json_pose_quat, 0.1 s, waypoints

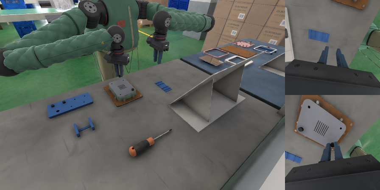R 492 -321 85, 0 0 -100, -82 -57 0, 12. L 589 -115 141, 0 0 -100, -99 17 0, 26. Camera 1043 -678 473, -54 54 -64, 69 72 3
{"right": {"position": [0.492, -0.321, 0.085], "rotation": [0.000, 0.887, -0.463, 0.000], "gripper": 0.012}, "left": {"position": [0.589, -0.115, 0.141], "rotation": [0.000, 0.645, -0.764, -0.001], "gripper": 0.026}}

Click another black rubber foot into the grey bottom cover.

{"right": {"position": [0.496, -0.302, 0.075], "rotation": [0.000, 0.890, -0.457, -0.001], "gripper": 0.000}, "left": {"rotation": [-0.001, 0.646, -0.763, 0.002]}}
